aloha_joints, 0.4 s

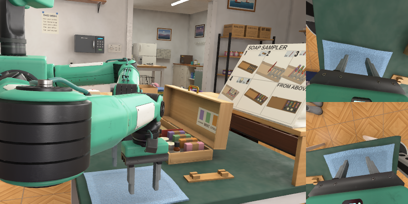R joints 122 81 -125 138 -89 84 -34, 377 -352 43, 1 0 -100, -100 1 -1, 55. L joints 97 -8 -95 100 96 -82 17, 372 -185 45, 0 -1 -100, 100 -1 0, 54. Torso joints 455. Base. Camera 153 -957 379, 36 92 -17, 93 -36 5
[1.695, -0.138, -1.665, 1.752, 1.668, -1.431, 0.295, 0.49, 2.137, 1.408, -2.181, 2.400, -1.559, 1.463, -0.599, 0.50, 0.455, 0.000, 0.000, 0.000]

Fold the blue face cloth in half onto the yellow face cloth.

[1.686, -0.139, -1.675, 1.748, 1.658, -1.425, 0.292, 0.49, 2.122, 1.409, -2.186, 2.402, -1.576, 1.450, -0.597, 0.50, 0.455, 0.000, 0.000, 0.000]
